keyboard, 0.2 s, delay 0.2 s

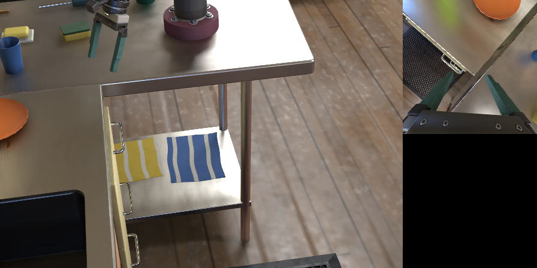R -290 921 1497, -29 93 -22, -71 -6 70, 80. Camera 1245, -2 62 79, 100 3 0

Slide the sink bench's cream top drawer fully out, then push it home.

> d6 s6 i1 q3 j1 x40
